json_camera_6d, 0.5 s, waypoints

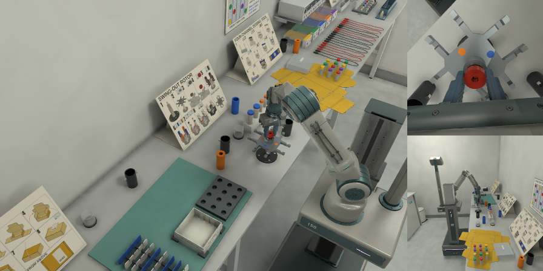R 306 -7 1655, 1 72 70, -94 24 -24, 32. Base. Camera 2083, -1 -72 -69
{"arm": {"position": [0.306, -0.007, 1.655], "rotation": [0.342, 0.653, -0.676, -0.940, 0.245, -0.240], "gripper": 0.032}, "base": [0.000, 0.000, 0.000]}

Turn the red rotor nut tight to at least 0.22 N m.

{"arm": {"position": [0.303, -0.007, 1.652], "rotation": [0.531, 0.587, -0.611, -0.847, 0.374, -0.377], "gripper": 0.043}, "base": [0.000, 0.000, 0.000]}
